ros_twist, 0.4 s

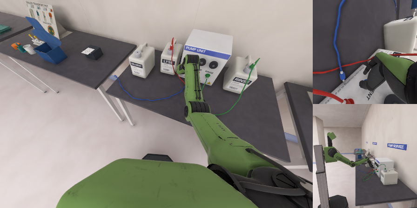R 743 -172 91, 52 -57 -64, 31 82 -48, 12, tips 15 28 124, 15 66 126, 6 44 75, -10 40 66. Base. Head 4 58. Camera 119 5 627, 53 4 -85, 7 -100 0

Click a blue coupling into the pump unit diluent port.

twist: {linear: {x: -0.014, y: 0.008, z: 0.005}, angular: {x: 0.01, y: 0.00, z: 0.00}}
gripper: {position: 0.012}
thumb: {thumb_x: 0.000, thumb_y: 0.000, thumb_z: 0.000}
index: {index_x: 0.000, index_y: 0.000, index_z: 0.000}
middle: {middle_x: 0.000, middle_y: 0.000, middle_z: 0.000}
ring: {ring_x: 0.000, ring_y: 0.000, ring_z: 0.000}
cmd_vel: {linear: {x: 0.000, y: 0.000}, angular: {z: 0.000}}
head: {pan: 0.00, tilt: 0.00}
